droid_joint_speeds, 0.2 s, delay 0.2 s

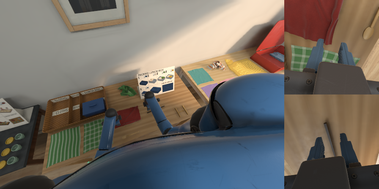R joints -1 -2 94 0 -92 -88, 426 -207 869, 0 0 -100, 100 -1 0, 34. L joints -22 -5 99 0 -94 -69, 382 96 878, 0 0 -100, -100 1 0, 32. Torso joints 815. Base. Camera 95 -24 1726, 49 -18 -85, -35 -94 0

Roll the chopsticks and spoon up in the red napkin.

[0.31, 0.03, -0.26, 0.01, 0.21, -0.34, 0.67, -0.40, -0.26, 0.05, 0.00, 0.20, 0.40, 0.69, 0.000, 0.000, 0.000, 0.00]
